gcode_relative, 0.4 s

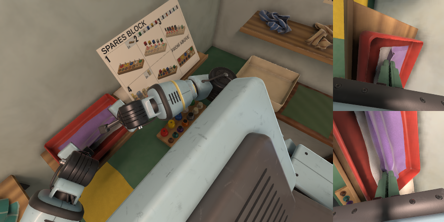R 593 -100 379, 65 0 -76, 76 0 65, 2. L 588 95 381, 65 0 -76, 76 1 65, 2. Base. Camera 195 27 969, 38 -38 -84, -76 -64 -6

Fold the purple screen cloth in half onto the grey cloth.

T1 G91 G1 X-2.2 Y0.5 Z-0.8 A0.0 B0.0 C0.0 S0.0
T2 G91 G1 X-2.6 Y0.4 Z-1.6 A0.0 B0.0 C0.0 S2.8
